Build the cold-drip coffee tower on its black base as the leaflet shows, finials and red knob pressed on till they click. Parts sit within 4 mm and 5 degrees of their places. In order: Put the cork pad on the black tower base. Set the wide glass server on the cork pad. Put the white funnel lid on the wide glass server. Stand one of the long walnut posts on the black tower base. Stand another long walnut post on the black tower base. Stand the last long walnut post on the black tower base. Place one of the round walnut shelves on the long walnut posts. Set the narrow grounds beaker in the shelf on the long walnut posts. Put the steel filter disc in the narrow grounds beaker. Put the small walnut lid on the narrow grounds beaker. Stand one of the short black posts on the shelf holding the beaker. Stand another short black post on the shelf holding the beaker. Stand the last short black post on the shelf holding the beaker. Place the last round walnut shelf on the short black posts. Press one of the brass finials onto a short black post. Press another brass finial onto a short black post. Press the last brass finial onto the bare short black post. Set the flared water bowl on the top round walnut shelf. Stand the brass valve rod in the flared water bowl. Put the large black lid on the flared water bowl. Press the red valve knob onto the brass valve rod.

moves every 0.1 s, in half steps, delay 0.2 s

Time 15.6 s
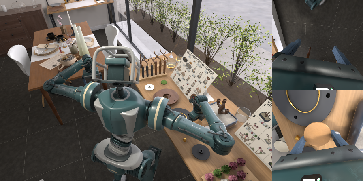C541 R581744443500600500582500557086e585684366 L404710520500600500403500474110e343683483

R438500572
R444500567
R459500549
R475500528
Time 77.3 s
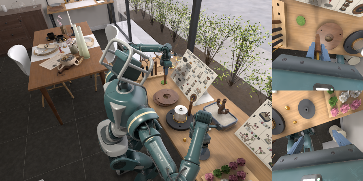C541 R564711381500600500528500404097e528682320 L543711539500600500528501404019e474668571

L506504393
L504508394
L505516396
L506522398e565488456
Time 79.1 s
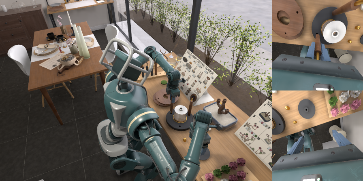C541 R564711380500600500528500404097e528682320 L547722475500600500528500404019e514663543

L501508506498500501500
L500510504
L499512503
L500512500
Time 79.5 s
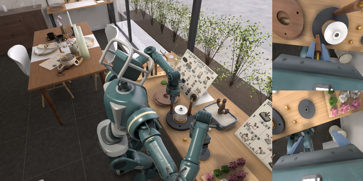C541 R564711380500600500528500404097e528682320 L547724476500600500528500404019e514664544

L500510500
L500510500
L500510500
L500512500
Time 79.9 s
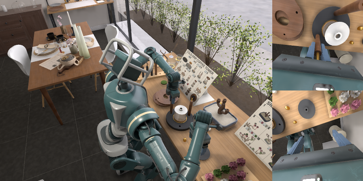C541 R564711380500600500528500404097e528682320 L547727476500600500528500404019e514666545

L500512500
L500510500
L500510500
L500508500
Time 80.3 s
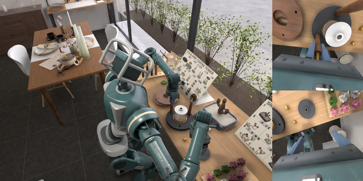C541 R564711380500600500528500404097e528682320 L547729476500600500528500404019e514667545

hold
hold
L500500500500500500515
hold
hold
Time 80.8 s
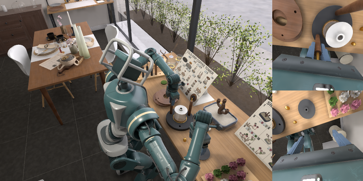C541 R564711380500600500528500404097e528682320 L547730476500600500528500404019e514668545

hold
hold
hold
L500490500
L500478500
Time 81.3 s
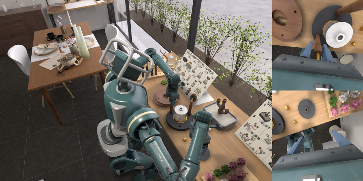C541 R564711380500600500528500404097e528682320 L547730476500600500528500404034e514668545

L500460500
L500446500
L500436500
L499432503
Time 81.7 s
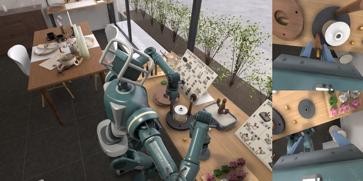C541 R564711381500600500528500404097e528682320 L547726476500600500528500404034e514665545

L500430512
L496434525
L491454553
L489474582
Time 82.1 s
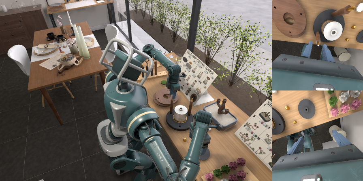C541 R564711380500600500528500404097e528682320 L547711477500600500528500404034e511659545

L488490599e437506559
L486496605
L485498610
L485500610503500501500
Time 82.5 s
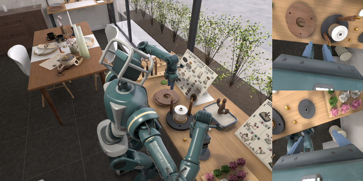C541 R564711381500600500528500404097e528682320 L545704493500600499528499404034e500658555

L485500610
L485500610
L485500610
L486500609
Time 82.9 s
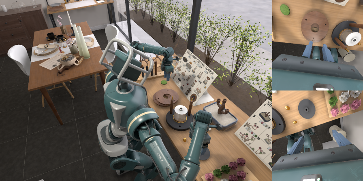C541 R564711381500600500528500404097e528682320 L541703517500600500528500404034e485663566

L486500609e442514519
L485498610e446510515
L486498612
L486500609
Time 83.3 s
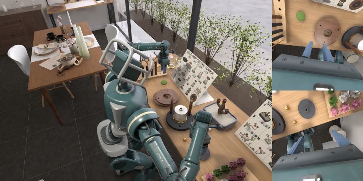C541 R564711381500600500528500404097e528682320 L538703541500600499528500404034e471667571

L486500609
L485498610
L485498610
L486498609
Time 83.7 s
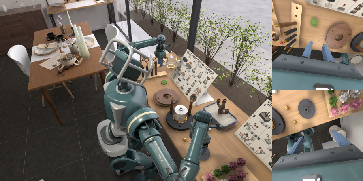C541 R564711380500600500528500404097e528682320 L535703565500600499528499404034e462670573

L488500604
L488500596e508490498
L493498573e510490497
L496496546
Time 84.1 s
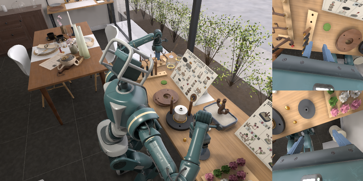C541 R564711380500600500528500404097e528682320 L531703589500600499528499404034e461671574

L500500521
L501500506
hold
hold
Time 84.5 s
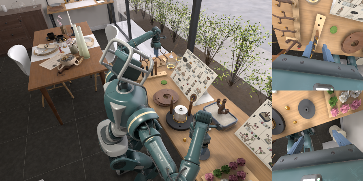C541 R564711381500600500528500404097e528682320 L530702601500600500528500404034e462670573

hold
L500508500
L500518500
L501534502
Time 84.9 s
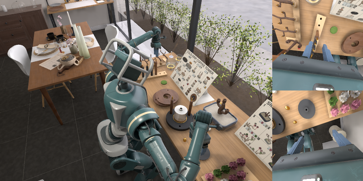C541 R564711380500600500528500404097e528682320 L530702601500600500528500404034e462670573

L500548500
L500558500
L500560500
L500562500
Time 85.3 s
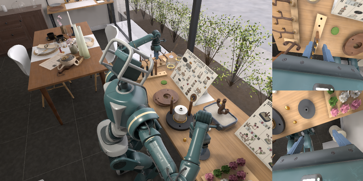C541 R564711381500600500528500404097e528682320 L530711601500600500528500404034e461673574

L500560500
L500554500
L500544500
L500528500
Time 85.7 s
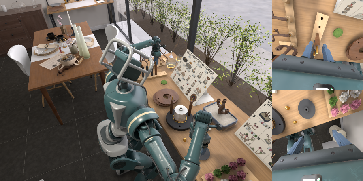C541 R564711381500600500528500404097e528682320 L530724601500600500528500404034e459677574

L500514500
L500506500
hold
L500500500
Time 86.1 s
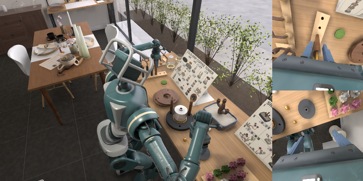C541 R564711380500600500528500404097e528682320 L530730601500600500528500404034e458679575

hold
L500500500500500500478
hold
hold
hold
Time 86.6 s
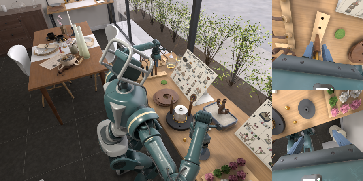C541 R564711380500600500528500404097e528682320 L530730601500600500528500404026e458679575

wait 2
L500492500
L500482500500500500490
L500462500
L499442498
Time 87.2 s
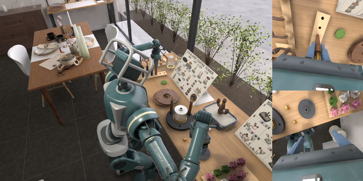C541 R564711381500600500528500404097e528682320 L530730601500600500528500404019e458679575

L502430492
L508428482
L518436460e516472496
L528446436
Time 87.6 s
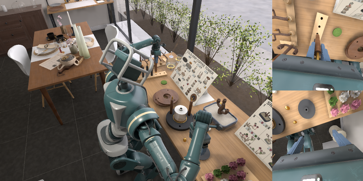C541 R564711381500600500528500404097e528682320 L530718600500600500528500404019e459676574

L534454418
L538460409
L540462405
L539462404
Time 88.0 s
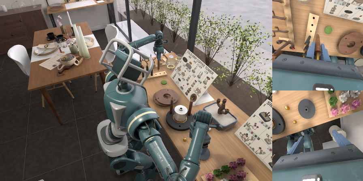C541 R564711380500600500528500404097e528682320 L535706587500600501528500404019e463671573

L540462405
L540462405e544462480
L539460404e545452474
L539460404e547450469
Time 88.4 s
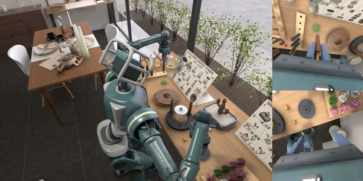C541 R564711381500600500528500404097e528682320 L544697567500600501528501404019e472667571

L540462405e548450463
L540462405e551456460
L538464405e553466456
L535468404e550472455
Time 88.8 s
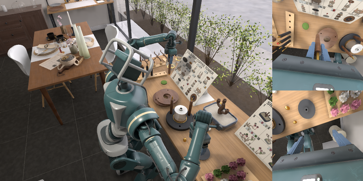C541 R564711381500600500528500404097e528682320 L553689546500600501528501404019e483656564

L523474399
L512484396
L503492392
L498498391
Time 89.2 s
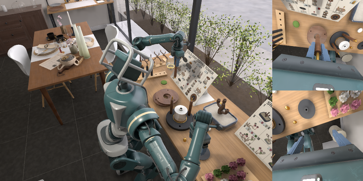C541 R564711381500600500528500404097e528682320 L560682524499600501528501404019e494649555

L496498392
L496500392
L497500389
L497498389e532478438
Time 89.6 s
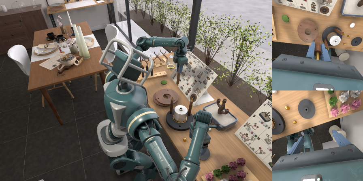C541 R564711381500600500528500404097e528682320 L560681500500600501528501404019e502645545

L495498390497500499500
L496500392
L495500390
L496500392
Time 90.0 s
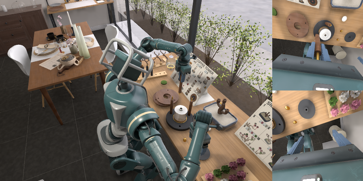C541 R564711380500600500528500404097e528682320 L559681476500600500529501404019e510641532

L496510404
L497528419
L500558447
L500584475
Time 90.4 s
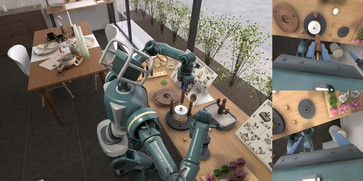C541 R564711380500600500528500404097e528682320 L558682453500600500528500404019e516639515

L500600491
L501606497
L500604500e522550510
L498596501
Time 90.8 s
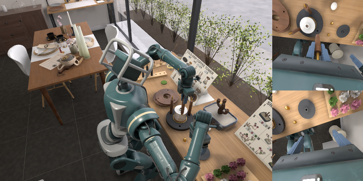C541 R564711381500600500528500404097e528682320 L558699445500600500529500404019e521645512

L498572501
L500546500
L500522500
hold
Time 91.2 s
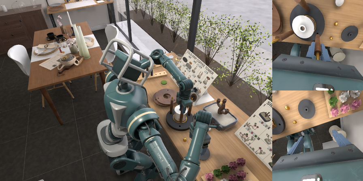C541 R564711381500600500528500404097e528682320 L558719445500600500528500404019e525655513

hold
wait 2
L500502500
L500506500
L500510500
